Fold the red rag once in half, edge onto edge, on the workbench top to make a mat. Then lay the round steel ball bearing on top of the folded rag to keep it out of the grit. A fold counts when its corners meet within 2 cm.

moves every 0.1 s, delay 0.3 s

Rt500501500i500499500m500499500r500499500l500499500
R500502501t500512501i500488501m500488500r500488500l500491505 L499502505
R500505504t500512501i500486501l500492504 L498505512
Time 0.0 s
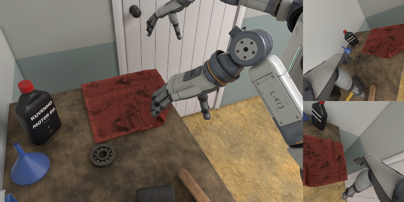C543 R508606458500600500404500527096t515488623i521606624m504606625r487607622l472604602e578581497 L515599349500600500596500472096t515512623i521394624m504394625r487393622l472396602e574590300

R500509507t500514501i500487500m500488500r500489500 L496509520
R500512510500499501500t500513500i500488500m500488500r500488500l501489503 L494513530500500499500
R499517513500497503500t500513500i500488500m500488500r500488500l500487502 L493517539500499498500
R499521515500494506500t500512500i500488500m500488500r500488500l500488501 L492520546499499498500
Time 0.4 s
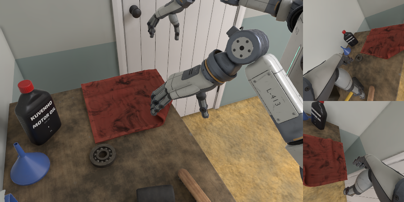C543 R508607459500600500404500527079t515499624i521592625m504595625r487595622l472595607e579581497 L514601352500600500596499472096t515512623i521394624m504394625r487393622l472396602e573589300

R500523516500492509500t500509500i500495500m500489500r500489500 L491523549499499497500e464517535
R501523516500490510500t500502500i500495500m500495500r500495500l500499499 L491524549499499496500e469511535
R501524515500489511500t500502500m500496500r500496500l500498499 L491526547499499496500
R501525515500488512500t500502500m500499500 L492528546499499496500
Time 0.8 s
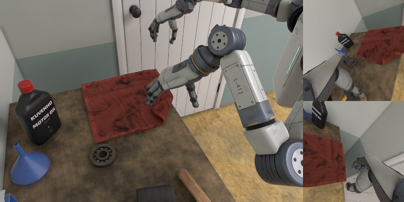C543 R508615464494600500402494520049t515515625i521577625m504580625r488580622l473579610e584586502 L511609370503600499596497473096t515512623i521394624m504394625r487393622l472396602e559596310

R502526514500488512500t501512498i500494499m500496499 L492528544499499496500
R501526513500488513500t500504500i500498500m500498500 L492528541499499497500
R501528513499487513500t500498500i500502500m500501500 L493531538500500497500
R501530512499487513500m500501500 L494534535500500497500
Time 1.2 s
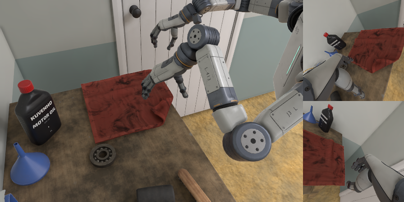C543 R508626471477597498403477504041t515519624i521574625m504575625r488575622l473577609e597593509 L508620390510599497596489475096t515512623i521394624m504394625r487393622l472396602e547602327

R501531511500488513500i500502500m500501500 L494536531499499497500
R501530508500490511500 L495536524
R501527505500493508500 L497534516500499499500
R500521502500496504500 L499527508
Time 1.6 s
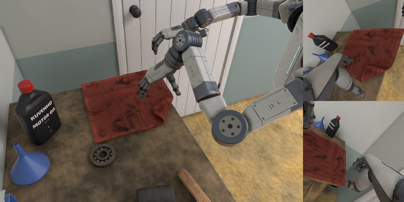C543 R508638476460591491410459486040t515520624i521574625m504574625r488575622l473577609e610598513 L505634407515599496596484476096t515512623i521394624m504394625r487393622l472396602e543608341

R499513500 L500517503
R499505500
R500501500500500501500
hold
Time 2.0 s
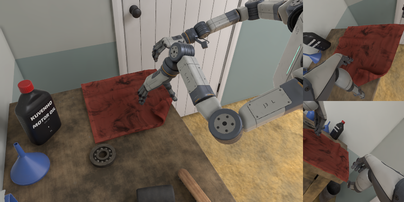C543 R508649478452587487416451478040t515519624i521574625m504574625r488575622l473577609e613602512 L504647413517598496596482477096t515512623i521394624m504394625r487393622l472396602e544613348

hold
hold
L499504500
L499510500
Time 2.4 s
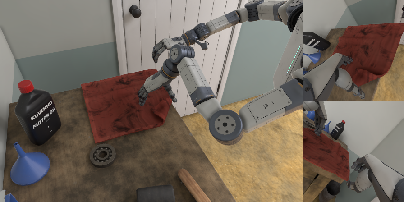C543 R508650478451586487416450477040t515519624i521574625m504574625r488575622l473577609e613603512 L504648413517598496596483477096t515512623i521394624m504394625r487393622l472396602e544614348

L500514500
L500515500
L500515500
L500513500
L500509500
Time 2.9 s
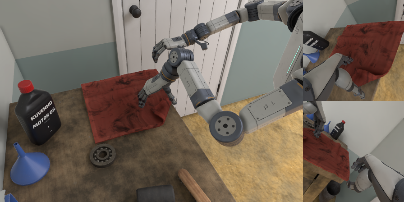C543 R508650478451587487416450478040t515519624i521574625m504574625r488575622l473577609e613603512 L504652413517598496596483477096t515512623i521394624m504394625r487393622l472396602e545615347

L500506500
L500505500
L500504500
L500504500
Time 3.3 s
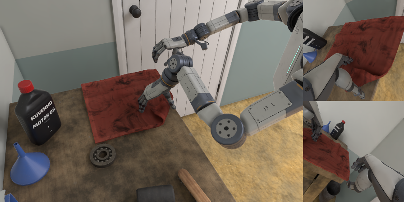C543 R508650478451587487416450478040t515519624i521574625m504574625r488575622l473577609e613603512 L504657413517598496596483477096t515512623i521394624m504394625r487393622l472396602e546617347

L500504499
hold
L501504499m500498500
hold
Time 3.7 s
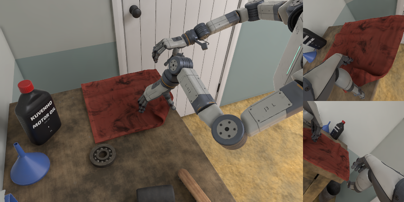C543 R508650478451586487416450478040t515519624i521574625m504574625r488575622l473577609e613603512 L504658413516599496596484477096t515512623i521394624m504395625r487393622l472396602e547618347

hold
L500498500500500499500m501497501
L502495499
L507496497500500498500
R500499500 L514498495m500501500
L521499493
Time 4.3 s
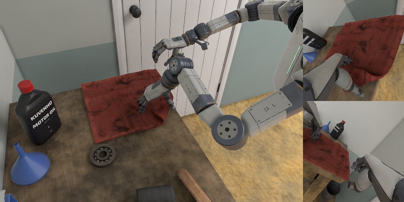C543 R508650478451587487416450478040t515519624i521574625m504574625r488575622l473577609e613603512 L504658413515599496596484477096t515512623i521394624m504394625r487393622l472396602e547618347

L527500491
L528500491
L529500491
L530500490
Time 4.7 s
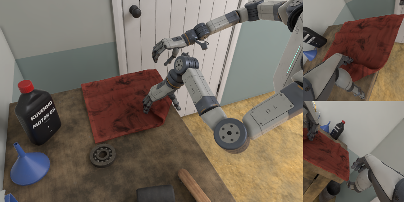C543 R508650478451587487416450478040t515519624i521574625m504574625r488575622l473577609e613603512 L508657411517598496596483477096t515512623i521394624m505392626r487393622l472396602e548619344

L529500490
L529499491
L529498491
L528493491499500500500
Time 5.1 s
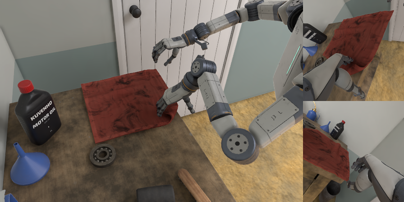C543 R508650478451587487416450478040t515519624i521574625m504574625r488575622l473577609e613603512 L523657406517599497596483477096t515512623i521394624m505393626r487393622l472396602e553621337

L525488492e501497494
L520485493
L515485495
L508491498
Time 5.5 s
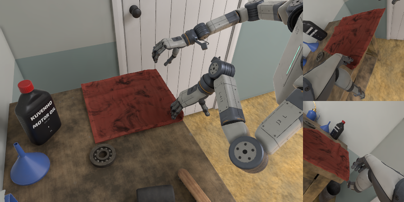C543 R508650478451587487416450478040t515519624i521574625m504574625r488575622l473577609e613603512 L535655402516599496596483477096t515512623i521394624m504393626r487393622l472396602e556622333

hold
L500500500
hold
Lt500495501i500505501m500507499r500506500l500504502
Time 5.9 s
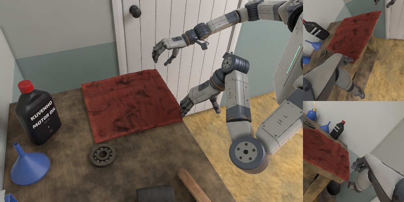C543 R508650478451587487416450478040t515519624i521574625m504574625r488575622l473577609e613603512 L542649400516599496596483477096t515512623i521394624m504393626r487393622l472396602e556621332

L499499500500499501500t500489501i500512501m500513499r500512500l500509505
L497498499500497504500t500485501i500514501r500512500l500507504
L496498499500495506500t500487500i500511500m499513500r500512500l501506503
L496498500499494508500t500488500i500511500m499513501r500512500l501510503
L495498501499492511500t500488500i500511500m500512501r500512500l500511502
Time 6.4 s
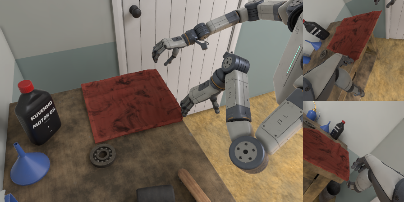C543 R508650478451587487416450478040t515519624i521574625m504574625r488575622l473577609e613603512 L542649400517599496596483477096t515509624i521398625m505398625r488397622l472398604e556621332

L495497503499491512500t500488500i500511500m500512500r500512500l500511501e489494510
L496497505500491511500t500496500i500501500m500501500r500505500e473472510
L496498505500491511500t501487498i500505499m500503499r500504500l500506500e463453514
L497500505500492511500t500499500i500503500e462443523
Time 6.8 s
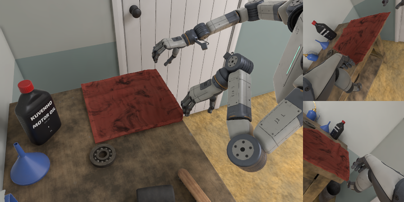C543 R508650478451587487416450478040t515519624i521574625m504574625r488575622l473577609e613603512 L539648400504600496599496487058t515489624i521417626m504417626r488416622l473413609e555622334

L498501505499491510500t500490498i500509499m500506499r500502500e466441535
L498501505499490510500t499502500i500501500m500500501e474443546
L497500505499490512500t500503500m500501500e483446555
L497501506499490513500t500506501e494456561
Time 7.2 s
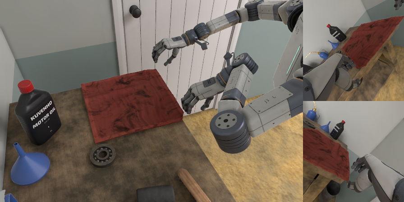C543 R508650478451587488416450478040t515519624i521574625m504574625r488575622l473577609e613603512 L537647402490599496599510498042t516479624i521423625m504421625r488423622l472421609e541605341

Re501500500 L498501507499489513500t500503501m500501500e503466561
L498502507500490512500e509478554
L498503507500491511500e512488546
L499503507500492510500e513493539
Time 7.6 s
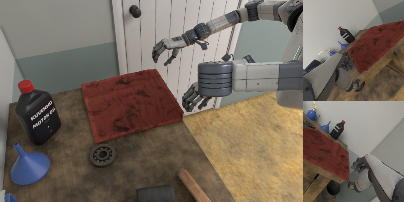C543 R508650478451587488416450478040t515519624i521574625m504574625r488575622l473577609e613603512 L536648404474596492595527512040t515480624i521425625m504424625r488424622l472422609e534583365

L500504505500494507500e511498528
L500504504500496505500e507502517
Le503502507
hold
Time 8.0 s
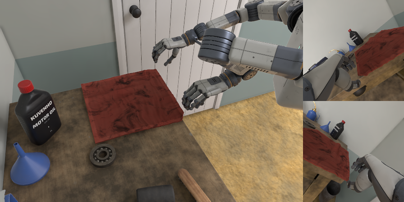C543 R508650478452587487416450478040t515519624i521574625m504574625r488575622l473577609e613603512 L534649406458590486586544525042t515482624i521425625m504425625r488424622l472422609e539576385

hold
L494506499498500499500t500504500i500496500m500496500r500496500l500496500
L487513499497499498500e495510491
L484516500497499498500e494516489
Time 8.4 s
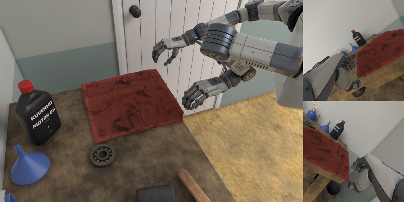C543 R508650478451587487416450478040t515519624i521574625m504574625r488575622l473577609e613603512 L534650407453587483582550529042t515482624i521425625m504425625r488424622l472422609e541577390

L485517501497500498500e495517488
L489518501e497521490
L493518501499500499500e498521491
L502514498e500520494
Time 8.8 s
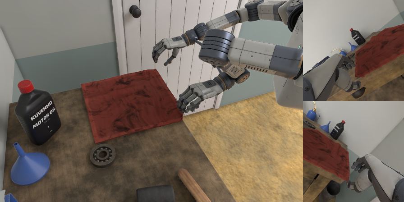C543 R508650478451587487416450478040t515519624i521574625m504574625r488575622l473577609e613603512 L530653407455587480582549529049t515485624i521422625m504421625r488420622l472419609e539580387

L511508496e501512499
L516504495e503501508
L518502494e505498513
L518503493e506499514
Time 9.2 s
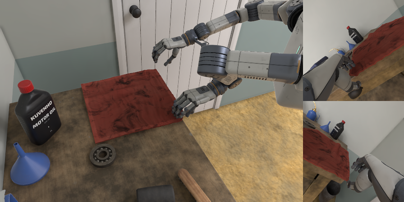C543 R508650478451587487416450478040t515519624i521574625m504574625r488575622l473577609e613603512 L527662407457587478583548527050t515485624i521421625m504421625r488420622l472418609e538589384

L516505494e506499514
L514504496e506499513
L512500498e505499510
L507493501e503494507
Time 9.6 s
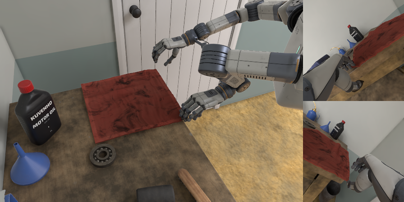C543 R508650478451587487416450478040t515519624i521574625m504574625r488575622l473577609e613603512 L534663404456587478583548527050t515485624i521421625m504421625r488420622l472418609e540589388

L501487505e500486504
L495485507e499487500
L492486508e497489496
L491490506e497492495
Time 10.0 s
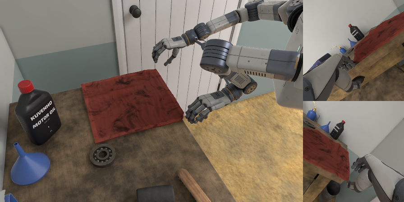C543 R508650478451587487416450478040t515519624i521574625m504574625r488575622l473577609e613603512 L539663403456587478583548527050t515485624i521421625m504421625r488420622l472418609e542588393

L493495504e497496495
L496498502
hold
hold
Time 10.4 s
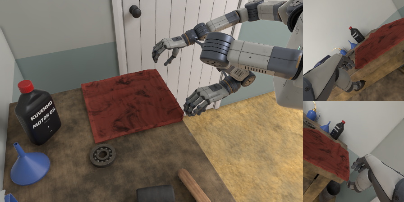C543 R508650478451587487416450478040t515519624i521574625m504574625r488575622l473577609e613603512 L537658406457587478583548527050t515485624i521421625m504421625r488420622l472418609e541583392

hold
R499504499 L494499499e498501495
R498509499 L487497498e495501488
R498512498 L484500498e494501486
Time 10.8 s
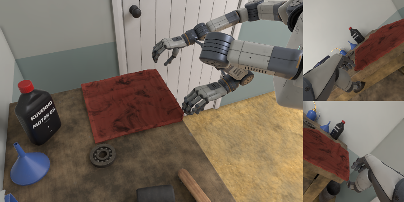C543 R508650478451587487416450478040t515519624i521574625m504574625r488575622l473577609e613603512 L535657407457587478583548527050t515485624i521421625m504421625r488420622l472418609e541583391

R498512498 L484505499e495506487
R497513499 L488510498e496513487
R496512499 L494513498e498517490
R497512498 L501511499e501512499
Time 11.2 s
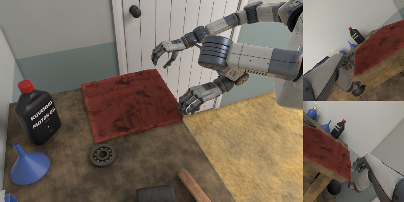C543 R507654478452587487416450478040t515519624i521574625m504574625r488575622l473577609e612605511 L530657406457587478583548527050t515485624i521421625m504421625r488420622l472418609e539583387

R497512498 L507508500e502507504
R496510499 L509504500e503503507
R497508499 L509502500e504501509
L505501501
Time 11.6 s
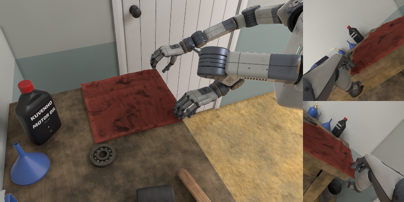C543 R506659477451587487416450478040t515519624i521574625m504574625r488575622l473577609e610609509 L528661406457587478583548527050t515485624i521421625m504421625r488420622l472418609e538589383

R500501501
hold
R499500500
hold
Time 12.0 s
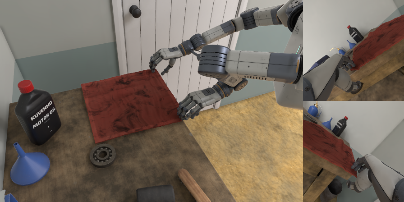C543 R505662477451587487416450478040t515519624i521574625m504574625r488575622l473577609e609611507 L531662406457587478583548527050t515485624i521421625m504421625r488420622l472418609e539589386

R499501500 L500501499
R499503499 L499502499
R498504499 L499503499
R498503499 L499503499
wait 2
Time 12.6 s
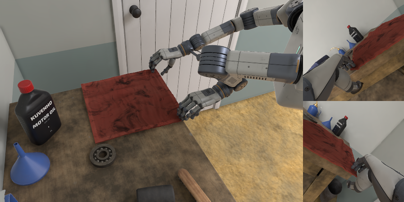C543 R504662477452587488416450478040t515519624i521574625m504574625r488575622l473577609e608611507 L531663406457587478583548527050t515485624i521421625m504421625r488420622l472418609e539590386

hold
R500501500 L499500500
R499502500 L499502500
R498503500 L498503500e499506495
R498503500 L498503499
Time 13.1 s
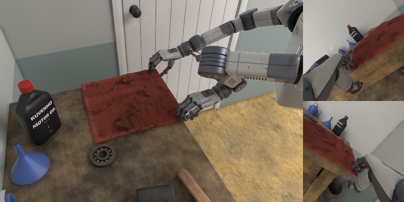C543 R504663476451587487416450478040t515519624i521574625m504574625r488575622l473577609e608612507 L531664406457587478583548527050t515485624i521421625m504421625r488420622l472418609e539590386

R498503499 L498502499
R498503499 L499503499
R499503500 L499503499
R499504500 L498504499
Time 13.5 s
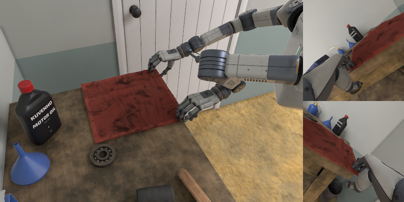C543 R503664476451587487416450478040t515519624i521574625m504574625r488575622l473577609e607612506 L530665405457587478583548527050t515485624i521421625m504421625r488420622l472418609e539592384

R498506499 L498504499500500500500e500506497
R501501500 L501500500e500500500
hold
Rm500500501 L500500501
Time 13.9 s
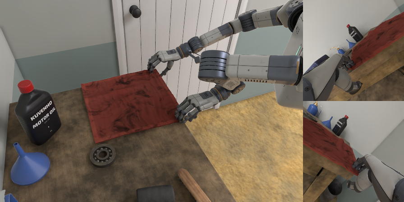C543 R502665476451586487417449478040t515519624i521574625m504574624r488575622l473577609e606613506 L529665405456587478583549527051t515485624i521420625m504421625r488420622l472418609e539592384

Rm500499501
Li500502501
hold
Rm500499500 L499501500i500503500
L499502500
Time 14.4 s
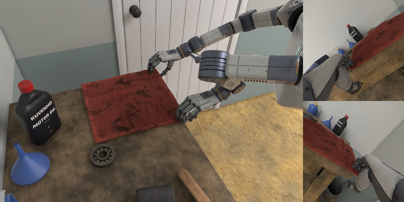C543 R503665476451586487417450478041t515519624i521574625m504575625r488575622l473577609e607613506 L530665405456587478583549527051t515485624i521420625m504420625r488420622l472418609e539592384

L498504499e499505495
L498505499
R500500500500500500500 L501500500e500497502
hold
Rm500498499 Li501504500
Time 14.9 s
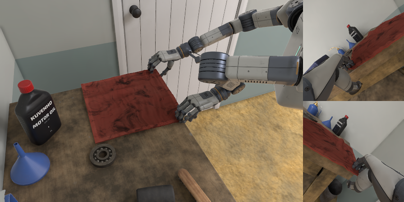C543 R503665476451586487417449478041t515519624i521574625m504575626r488575622l473577609e607613506 L529665405456587478583549527051t515486624i521420626m504420625r488420622l472418609e539593384

hold
hold
hold
R499501500
R498502500 Li500503499
